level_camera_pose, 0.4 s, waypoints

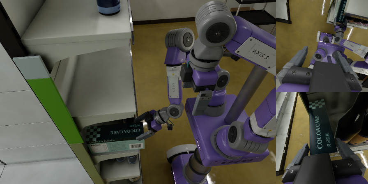R -20 808 488, -77 64 -6, -9 0 100, 94. L 147 405 348, 0 100 0, -9 0 100, 94. Camera 950, -2 74 68, 100 3 0
R495702372423564494491500600094 L537601337500600500491500600094

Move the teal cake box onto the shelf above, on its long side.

R477708369423564494492500600094
